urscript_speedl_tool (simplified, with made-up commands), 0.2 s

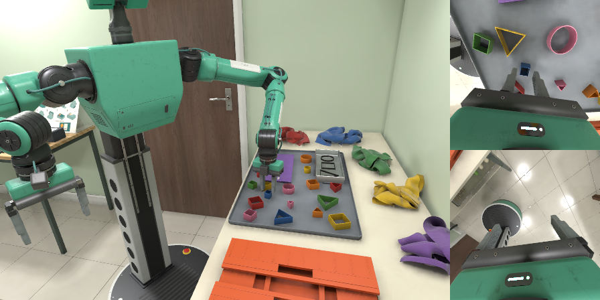R -391 359 498, 0 100 0, -69 0 -73, 110. L 131 591 970, 0 100 -1, 86 0 -52, 35. Base. Camera 640, -3 39 92, 100 7 0

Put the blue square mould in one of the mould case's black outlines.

right: speedl(in_tool([0.000, 0.000, 0.000, 0.00, 0.00, 0.00]), a=5)
right: rq_move(0)
left: speedl(in_tool([0.000, 0.000, 0.066, 0.01, 0.01, 0.04]), a=5)
left: rq_move(175)
set_base([0.000, 0.000, 0.00])
